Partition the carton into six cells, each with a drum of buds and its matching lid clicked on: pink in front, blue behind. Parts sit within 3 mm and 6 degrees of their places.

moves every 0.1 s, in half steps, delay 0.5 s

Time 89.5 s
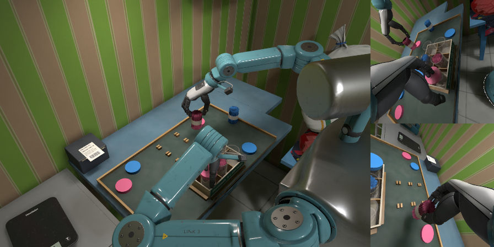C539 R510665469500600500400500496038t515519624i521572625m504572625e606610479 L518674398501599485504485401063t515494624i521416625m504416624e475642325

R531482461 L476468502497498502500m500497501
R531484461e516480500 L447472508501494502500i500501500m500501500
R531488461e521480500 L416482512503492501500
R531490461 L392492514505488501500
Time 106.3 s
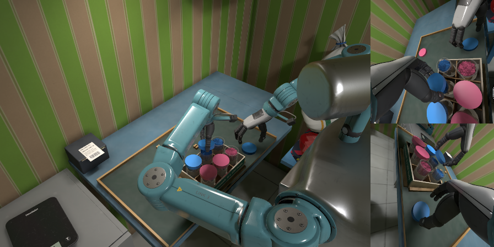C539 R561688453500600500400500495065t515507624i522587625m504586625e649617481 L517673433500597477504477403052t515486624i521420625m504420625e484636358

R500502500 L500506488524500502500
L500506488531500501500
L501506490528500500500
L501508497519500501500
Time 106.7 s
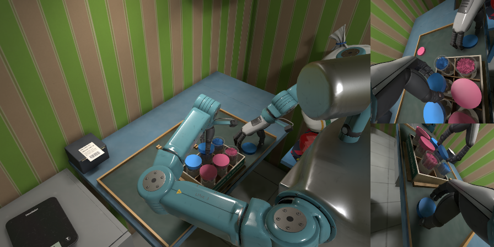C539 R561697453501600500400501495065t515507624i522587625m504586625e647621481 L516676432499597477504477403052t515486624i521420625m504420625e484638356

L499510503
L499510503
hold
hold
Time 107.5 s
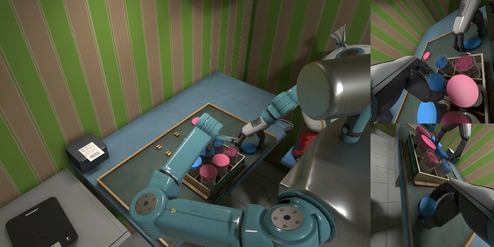C539 R561697453501600500400501495065t515507624i522587625m504586625e647621481 L516678431498600500504500400052t515486624i521420625m504420625e480645345

Rt500504500i500495500m500495500 L500500500t500502500i500498500m500498500
Rt500499500i500495500m500499500 L500494500t500502500i500498500m500497500
R500494500t500503500i499499500 L503484501495500499500t500505500i500495500m500495500
R500486500t500509499i499497499m500498499 L504476502488500495500
R500476500t501515498i499494499m500496499 L503472498484500496500m500497500
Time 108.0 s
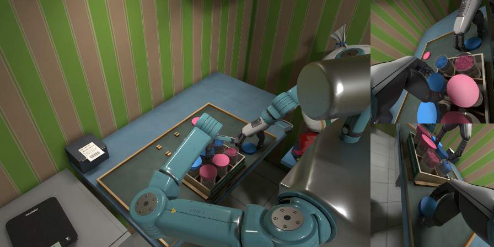C539 R561697453501600500400501495056t515511624i522583625m504582625e647622481 L516679431498600500504500400055t515488624i521419625m504419625e481645345

R498470501t501514499i500493499 L502474487480500498500
R495464499t501514499i500491500m500494499 L501482467483500498500
R494460497e495472499 L501492453488500500500
R488458495501500497500i500490499e487468501 L500504461
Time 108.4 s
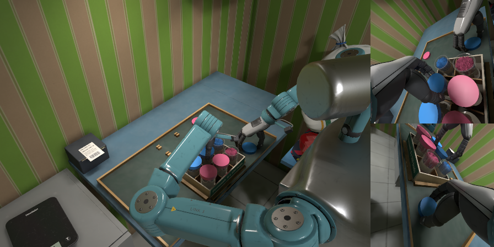C539 R561696453501600500400501495054t515512624i521581625m504581625e647621481 L517676431500600495504495400063t515492624i521414625m504415625e481642348

R484460496500500496500e482476501 L501512478
R481464495500500496500e476476502 L501530495
R477466492500500496500e469476502 L502544499
R471468494501500495500 L498542497496500500500
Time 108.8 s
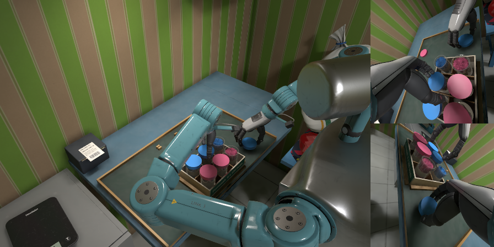C539 R560690453501600500400501495052t515514624i521581625m504581625e648619481 L517672426501599485504485401065t515493624i521413625m504414625e481639349

R467470496500500496500 L499536494m501496501
R466474494499500494500 L499516494i500495501
R466474494500500493500 L499494494i500494501m501495502
R464474491501500495500 L496476493m501496502
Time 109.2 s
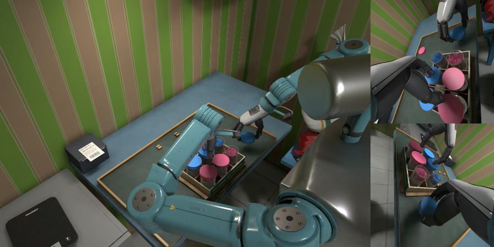C539 R557681452503600500400503495052t515513624i521580625m504580625e644613481 L517674422501599486504486401063t515493624i521416625m503415624e479640346

R463476489500502496500 L491460492496500500500
R462478490501502495500 L473452477500496500500i500501500m500501500
R462482490500500493500 L451452459503494501500m499502499e478470446
R461484488500500493500 L430458443507492500500i500502500
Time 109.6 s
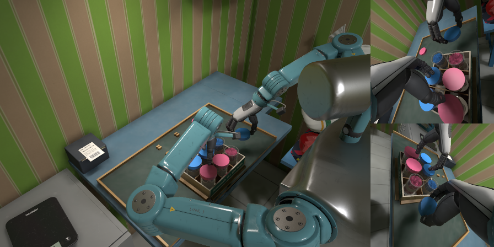C539 R549674450508600500400508495052t515513624i521580625m504580625e634607482 L517674422501599485504485401065t515493624i521414625m504413625e479640345

R461486488500500493500 L420464433510490501500
R459490489500500493500e450480485 L412476428510490501500
R457492490500500493500 L411484427508490502500
R459496489500500493500 L410492425508490502500
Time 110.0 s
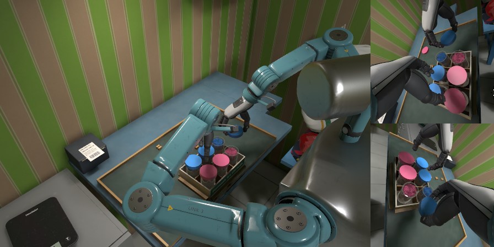C539 R542670448513599501401513496052t515513624i521580625m504580625e623602480 L511664417501599485507485401067t515493624i521412625m505412626e476635340

R461502488500500493500 L411496427510490501500
R467510491 L422506437508492502500
R476516495501500497500 L435512448505492501500
R490518499 L457518465504494500500
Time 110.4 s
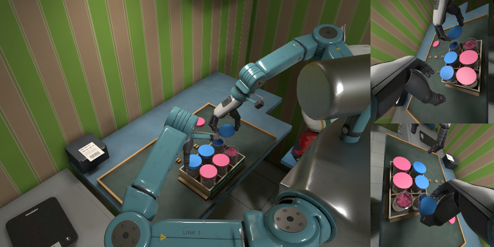C539 R533667445519598501402519496052t515513624i521580625m504580625e612598477 L493659402501600492514492401066t515493624i521413625m504413625e473633317

R497516499 L476524479
R500510500 L491520492
L497514499
R501502502
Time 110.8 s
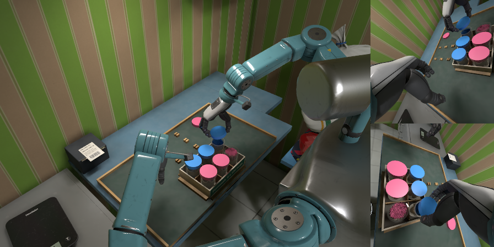C539 R526669443523597501403523496052t515513624i521580625m504580625e603599475 L476659389500600499520499402066t515493624i521413625m504413625e476633297

hold
hold
hold
R500512500499500498500
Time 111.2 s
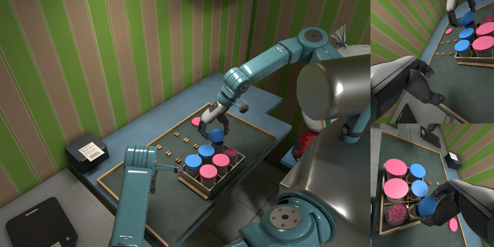C539 R526671443523597501403523496052t515513624i521580625m504580625e602600475 L473663386500600500521500402066t515493624i521413625m504413625e478633292

R501524497
R501524497497500499500
R502516499
R505508501
R510504501501500502500
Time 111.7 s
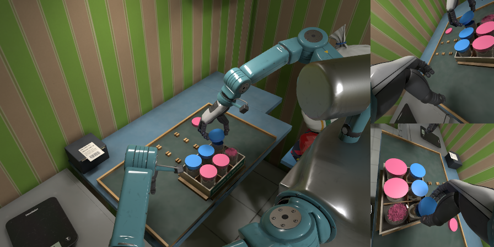C539 R526671443523597501403523496052t515513624i521580625m504580625e602601475 L473663386500600500522500402066t515493624i521413625m504413625e478633292

R511504503501500513500
R511504503500500523500
R512506500498500529500e548510518
R509508499498500529500e541516515
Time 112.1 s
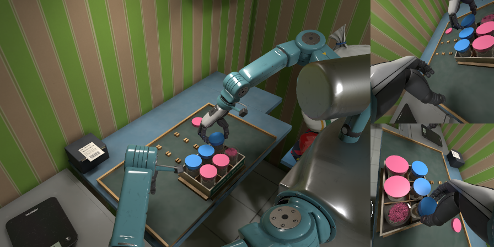C539 R526676443523597500403523496052t515513624i521580625m504580625e602603475 L473663386500600500522500402066t515493624i521413625m504413625e478633292

R501508497498500517500
R495510499499498505500
R493508500
R497504499500500500500
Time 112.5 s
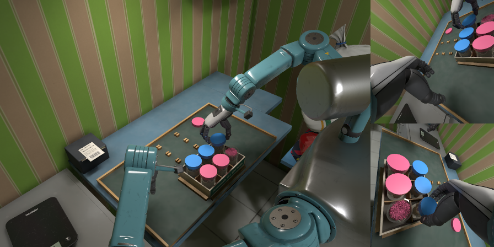C539 R528677444512599500401512496052t515513624i521580625m504580625e609604478 L473663386500600500522500402066t515493624i521413625m504413625e478633292

hold
hold
Rt500511499i499494500m500496500
R500504500t500504500i500498500m500499500
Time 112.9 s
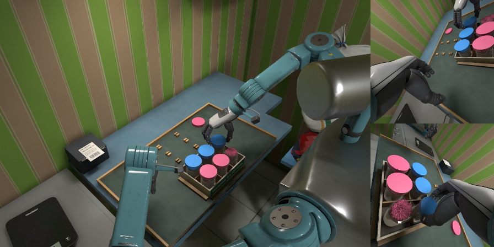C539 R528678443501600499400501495052t515513624i521580625m504580625e612607480 L473663386500600500522500402066t515493624i521413625m504413625e478633292

Rt500499500i500501500m500501500
Rt500499500i500501500m500501500
R500500500t500498500i500502500m500502500
R500494500t500498500i500502500m500503500
R499484498501500495500t500495500i500505500m500505500
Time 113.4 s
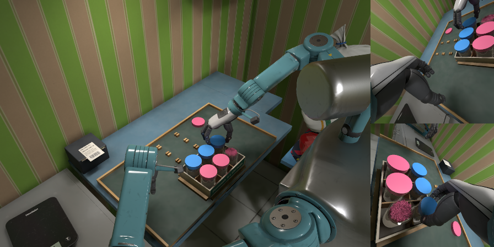C539 R527678443501600499400501495052t515513624i521580625m504580625e612607480 L473663386500600500522500402066t515493624i521413625m504413625e478633292

R499474498503500489500
R502472499503500485500t500497500m500503500
R512474500502500480500
R533482501501500481500
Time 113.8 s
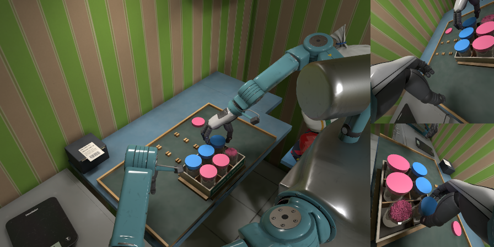C539 R527678443501600499400501495057t515510625i521582625m504582625e612607480 L473663386500600500522500402066t515493624i521413625m504413625e478633292

R549492501500500488500
R540502502
R520512502501500497500e511500503
R505530501e493506500
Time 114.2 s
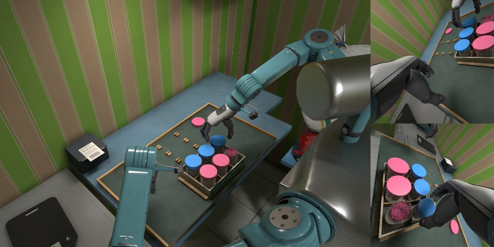C539 R528674443510600501401510496065t515507625i521586625m504586625e610603478 L473663386500600500522500402066t515493624i521413625m504413625e478633292

R502544499e488518503 L499502498
R504540500e490518503
R507534500i500504501m501504501e492512502
R508514502i500506501e495500499
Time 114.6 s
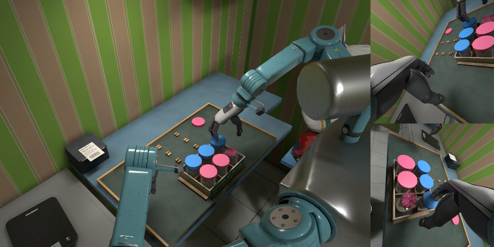C539 R537673443517598501402517496065t515506625i521586625m504586625e614600478 L473663386500600500522500402066t515493624i521413625m504413625e478633292

R506492503i500507501m501505501e498490497
R501478509500500493500i500507501m500504501e500484496 Le499492498
R490466519i500504500m500501500
R477470544499496503500i500499500m500499500
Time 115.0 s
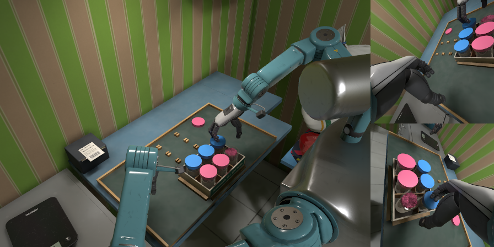C539 R536675443513599501401513496062t515506625i521582625m504584624e614601479 L473663386500600500522500402066t515493624i521413625m504413625e478633292

R465484571499494505500m500498500
R455498593500494507500i500497500
R448504602499492510500
R446512606499492510500e480538505
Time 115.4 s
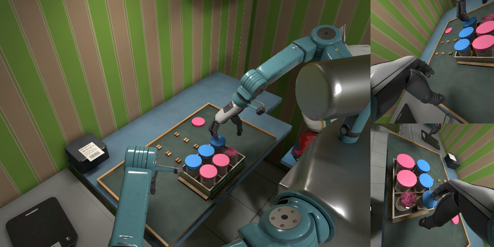C539 R536670445516599501401516496068t515506625i521590626m504589626e615599478 L473663386500600500522500402066t515493624i521413625m504413625e478632292

R447522607500492512500e471544503
R447530605502492511500e462552499
R453540602502494511500e456560496
R460546583501494509500e455556489
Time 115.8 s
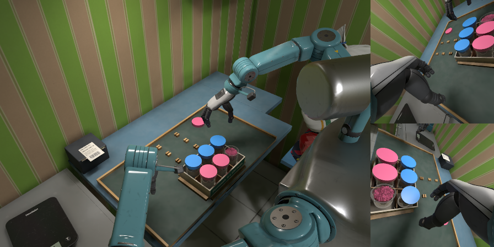C539 R527669463511599500401511490066t515506624i521587626m504587626e615605480 L473663386500600500522500402066t515493624i521413625m504413625e478632292

R471550561501496506500
R480546537502498503500
R490540519502498503500
R497526506
